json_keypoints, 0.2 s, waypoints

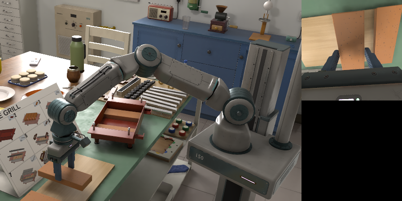R 591 -344 89, 0 0 -100, 96 29 0, 62. Base. Camera 1155 412 802, -72 -54 -43, -63 78 7
{"arm": {"points": [591.2, -344.1, 209.5, 552.0, -356.0, 89.4, 630.6, -332.0, 89.5]}, "base": [0.0, 0.0, 0.000]}

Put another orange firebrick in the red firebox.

{"arm": {"points": [511.2, -372.6, 262.0, 476.6, -383.2, 142.1, 545.7, -362.8, 142.0]}}
